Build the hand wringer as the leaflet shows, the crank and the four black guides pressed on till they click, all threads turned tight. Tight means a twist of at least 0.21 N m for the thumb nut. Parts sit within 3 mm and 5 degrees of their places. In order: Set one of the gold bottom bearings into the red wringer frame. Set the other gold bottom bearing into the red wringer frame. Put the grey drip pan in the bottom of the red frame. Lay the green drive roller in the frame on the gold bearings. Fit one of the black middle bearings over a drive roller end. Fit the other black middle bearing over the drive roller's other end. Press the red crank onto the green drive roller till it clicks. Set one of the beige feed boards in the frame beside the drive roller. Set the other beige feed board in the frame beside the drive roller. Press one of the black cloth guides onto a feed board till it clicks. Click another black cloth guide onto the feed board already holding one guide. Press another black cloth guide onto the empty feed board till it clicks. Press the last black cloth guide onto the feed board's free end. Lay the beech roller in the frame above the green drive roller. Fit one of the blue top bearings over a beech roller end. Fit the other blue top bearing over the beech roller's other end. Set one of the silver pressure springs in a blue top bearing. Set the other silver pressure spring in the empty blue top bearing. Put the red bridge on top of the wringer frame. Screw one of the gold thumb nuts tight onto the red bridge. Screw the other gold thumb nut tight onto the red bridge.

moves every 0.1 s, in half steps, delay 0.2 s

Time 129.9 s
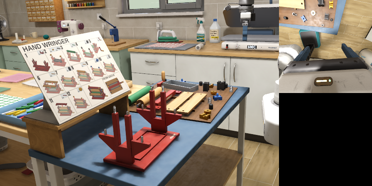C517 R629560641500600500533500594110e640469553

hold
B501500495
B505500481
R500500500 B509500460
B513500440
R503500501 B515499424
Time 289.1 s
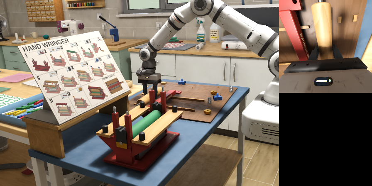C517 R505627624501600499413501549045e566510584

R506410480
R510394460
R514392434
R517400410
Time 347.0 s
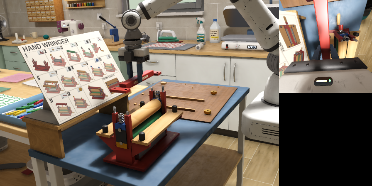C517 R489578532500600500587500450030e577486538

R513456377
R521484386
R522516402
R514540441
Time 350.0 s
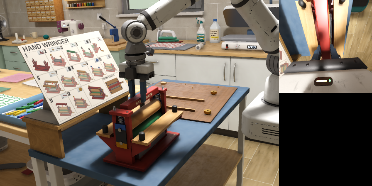C517 R492585496500600500587500450030e574490521

hold
hold
hold
hold
R501500502500500500510
R501500502500500500508
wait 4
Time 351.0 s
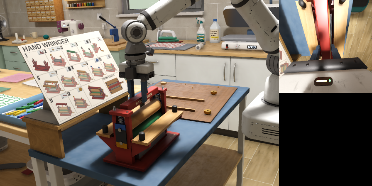C517 R492585496500600500587500450038e574490521

R501472502
R505446508500500500504
R526432536
R548444566500498500500
R566470593500492500500
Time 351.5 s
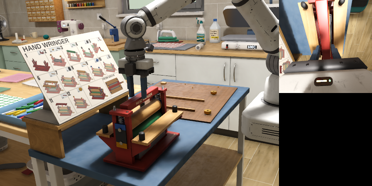C517 R492580497500600500587500450038e576488522

R575496604500486500500
R578516609501482497500
R579524611501478497500
R579526611502472499500
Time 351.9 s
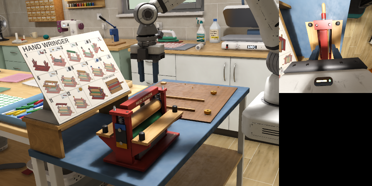C517 R504573514500600500589500455042e589479530

R579526611500468500500
R579524611500464500500
R579526611502462499500
R578526609502458499500
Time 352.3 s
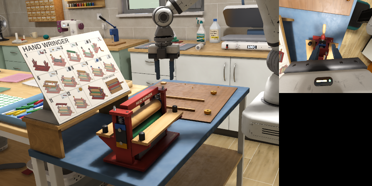C517 R520578537500600500596500472042e601473538

R578524609502456499500
R578524612502456499500
R578524612502456499500
R578526612502456499500
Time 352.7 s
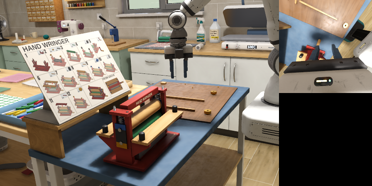C517 R536583559500600499600500501042e611470544

R578526612502458499500
R578524612502460499500
R578524612502460499500
R578524612502462499500
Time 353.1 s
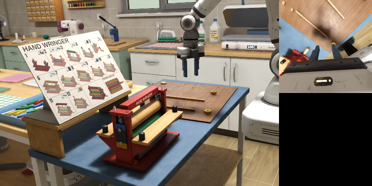C517 R552588582500600499595500531042e616469549

R578526612502466499500
R578528612502472499500
R578534612502476499500
R574546609502480499500
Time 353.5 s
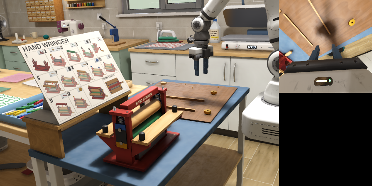C517 R568593604500600499584501555042e617470557

R570560603502486499500
R555580584502492499500
R539592560502496499500
R520584535
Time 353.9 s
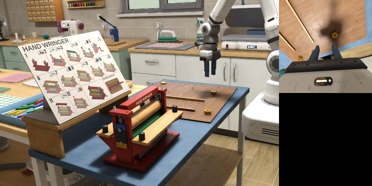C517 R583603626500600499575501566042e616474572

R508564516
R501536504
hold
hold
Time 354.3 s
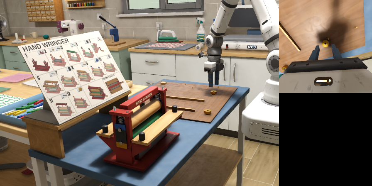C517 R589619634500600499574501568042e612482587

hold
R500514500
R499528498
R499532498
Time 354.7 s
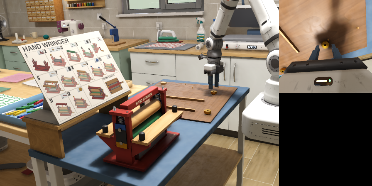C517 R589621634500600500574500567042e611483589

R500524500
R500514500
hold
hold
